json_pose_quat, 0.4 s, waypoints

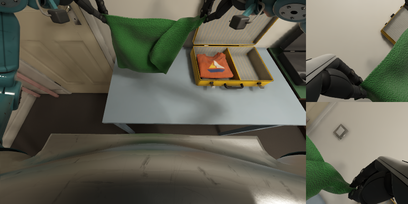R 519 -167 363, 44 15 -88, 83 30 47, 0, tips 15 42 124, 21 56 125, 5 49 123. L 522 169 363, 40 -19 -90, -81 39 -44, 0, tips 16 -40 126, 23 -54 127, 4 -49 126. Base. Head 1 66. Camera 130 1 554, 41 0 -91, 1 -100 0
{"right": {"position": [0.519, -0.167, 0.363], "rotation": [0.141, 0.557, 0.795, 0.196], "gripper": 0.000, "thumb": [0.015, 0.042, 0.124], "index": [0.021, 0.056, 0.125], "middle": [0.005, 0.049, 0.123]}, "left": {"position": [0.522, 0.169, 0.363], "rotation": [0.121, -0.517, 0.826, -0.192], "gripper": 0.000, "thumb": [0.016, -0.040, 0.126], "index": [0.023, -0.054, 0.127], "middle": [0.004, -0.049, 0.126]}, "base": [0.000, 0.000, 0.000], "head": [0.011, 1.151]}

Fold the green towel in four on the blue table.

{"right": {"position": [0.517, -0.165, 0.358], "rotation": [0.171, 0.549, 0.782, 0.241], "thumb": [0.017, 0.054, 0.119], "index": [0.020, 0.047, 0.122], "middle": [0.004, 0.048, 0.123]}, "left": {"position": [0.518, 0.171, 0.358], "rotation": [0.117, -0.518, 0.826, -0.189], "thumb": [0.016, -0.060, 0.119], "index": [0.020, -0.040, 0.121], "middle": [0.005, -0.043, 0.123]}}
